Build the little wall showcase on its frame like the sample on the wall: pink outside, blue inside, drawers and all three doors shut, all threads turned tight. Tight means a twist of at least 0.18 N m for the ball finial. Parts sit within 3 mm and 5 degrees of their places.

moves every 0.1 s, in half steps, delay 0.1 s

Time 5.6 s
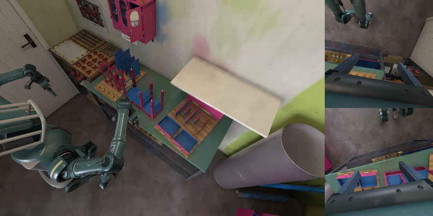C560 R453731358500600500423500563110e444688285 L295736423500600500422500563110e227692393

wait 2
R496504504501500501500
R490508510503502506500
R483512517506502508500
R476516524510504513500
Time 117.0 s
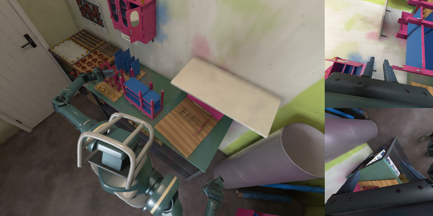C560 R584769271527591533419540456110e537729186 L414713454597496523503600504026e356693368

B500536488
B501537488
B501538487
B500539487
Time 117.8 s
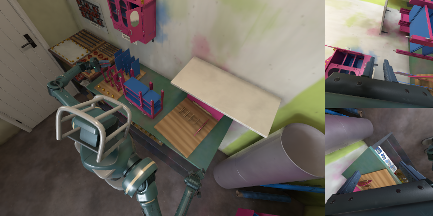C560 R559769284529591531416540462110e505729202 L402713479599496515503600503026e338693397

B500540487
B500539487
B501538488
B501537488
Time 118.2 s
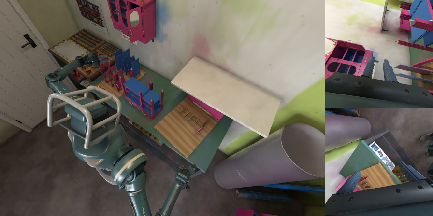C560 R546769290530591530415540466110e489729211 L397713491599496512503600503026e330693412

B500536488
B500535488
B500534489
B500532490
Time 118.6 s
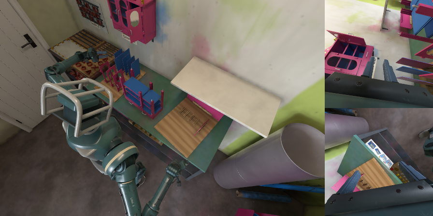C560 R534769297531591529414540469110e475729220 L393713503600496508503600503026e323693427

B500530491
B500528491
B500526491
B500523492
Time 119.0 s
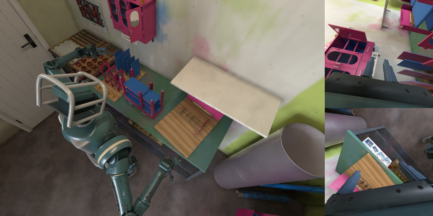C560 R525769303532591528413540471110e463729228 L389713513600496505504600503026e317693439

B500521493
B500519494
B500516495
B500513496
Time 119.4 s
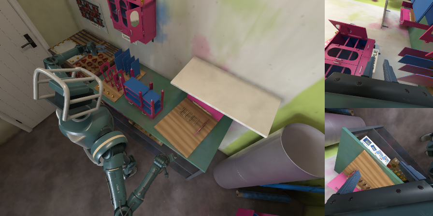C560 R519769307533591527412540473110e455729234 L387713520600496503504600503026e314693448

B500510497
B500507497
B500505498
hold
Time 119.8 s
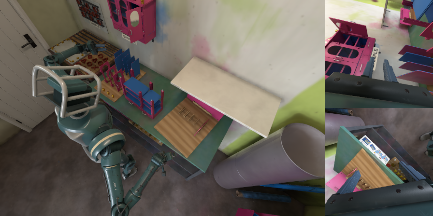C560 R516769309533591527412540474110e451729237 L387713523600496502504600503026e312693453

hold
hold
L501494509496500493504
L501488519490498485500
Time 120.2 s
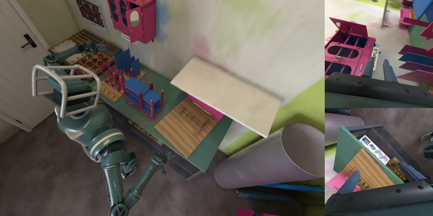C560 R516769309533591527412540474110e450729237 L387713524600494502505600502029e312693454

L501482531484498477500
L500476536481498472500
L499474542480498470500
L499474542479496469500
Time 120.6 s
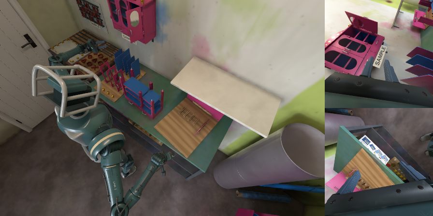C560 R516769310533591527412540474110e450729237 L387709530598479505522597491030e316697457

L499474542479496469500
L498474543479498469500
L499474544479498469500
L499476544479496469500
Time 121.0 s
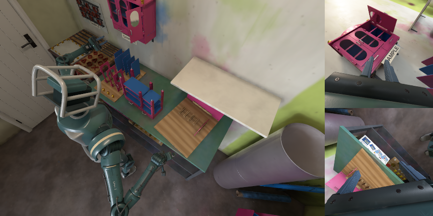C560 R516769309533591527412540474110e450729237 L386703540590458512544587477030e323702462

L498476543479496469500
L496476544479496469500
L498476543479496469500
L496476541478496467500
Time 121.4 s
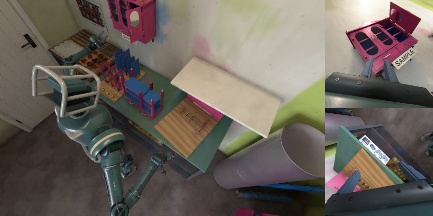C560 R516769310533591527412540474110e450729237 L386698549578441522563570466030e331708465

L495478535479498469500
L496482529480498467500
L495484525480496467500
L497486521479496469500
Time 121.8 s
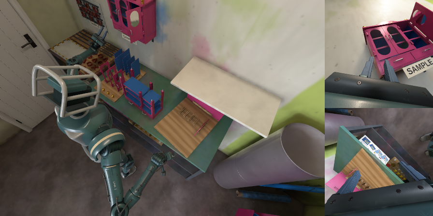C560 R516769310533591527412540474110e450729237 L385693557559427535579543457030e336711467

L495486513480496467500
L496488508480494467500
L496490505480494467500
L497492502481496469500
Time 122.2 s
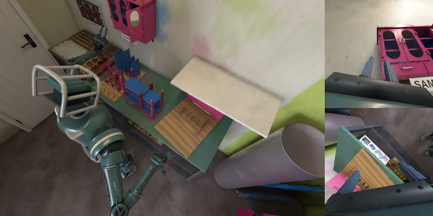C560 R516769310533591527412540474110e450729237 L384691559541422547588520456030e335712466

L496492501480496467500
L496492501482496466500
L496492501483496468500
L497494502481496469500
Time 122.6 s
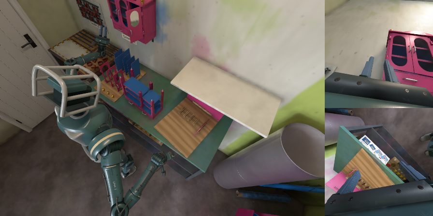C560 R516769309533591527412540474110e450729237 L384689559520422559590491458030e333711466

L496494501480494467500
L496496501480494467500
L496496501480496467500
L497496502482496466500e511496505
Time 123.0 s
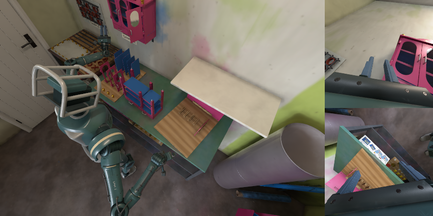C560 R516769309533591527412540474110e450729237 L383688559500429570586464464030e333712466

L498496501482496466500
L497498499480496467500
L497498499481496469500
L497498499481494469500
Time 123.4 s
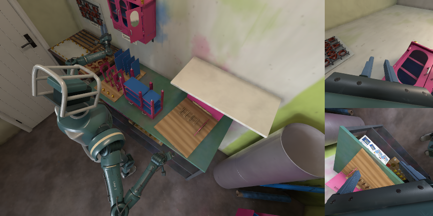C560 R516769310533591527412540474110e450729237 L382687559479444580574437475030e336712467

L497498499482494466500
L499500498482496466500
L499500498480496467500
L499500498480496467500
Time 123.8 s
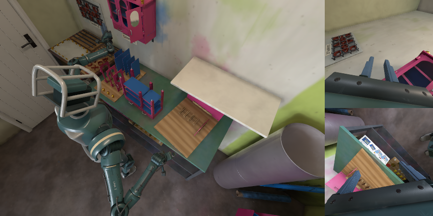C560 R516769310533591527412540474110e450729237 L382687559466460585559421486030e339712468

L499500498480496467500
L499500498480496467500
L501500497482494466500
L501500497483494468500
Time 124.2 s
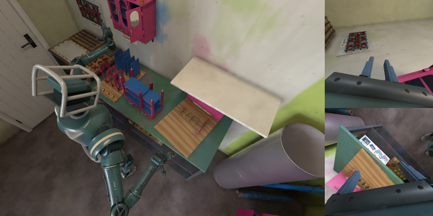C560 R516769310533591527412540474110e450729237 L381687559455485588535406502030e345713470

L502500499480496467500
L502500499480496467500
L502502496480496467500
L504502495482496466500
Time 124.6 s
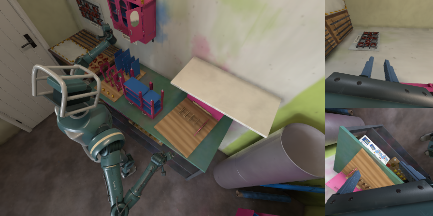C560 R516769310533591527412540474110e450729237 L382686558451506587514402515030e350712471

L502500496483494468500
L502500496481494469500
L504504495480496467500e526480506
L508506494480496467500
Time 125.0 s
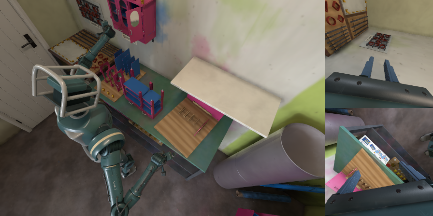C560 R516769310533591527412540474110e450729237 L383687557454533582486406530030e359709472

L510514493480494467500
L514524493479494469500
L516534492480494470500
L519542489480494470500
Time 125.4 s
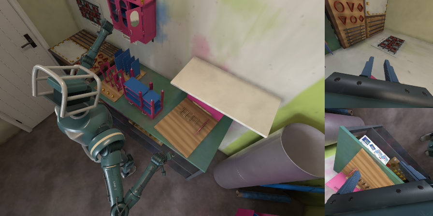C560 R516769310533591527412540474110e450730237 L385691556460555574464417543030e365707473

L524554489477494470500
L527560487475494471500
L532568486475494471500
L532572486477494472500
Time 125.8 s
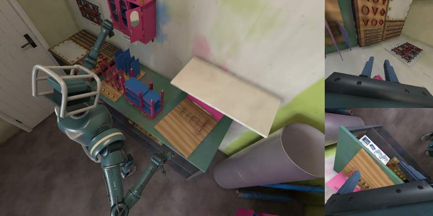C560 R516769310533591527412540474110e450730237 L391704553472575560445436554030e369708472

L532574486477494472500
L532572486475494471500
L533572485475494471500
L533572485477492472500
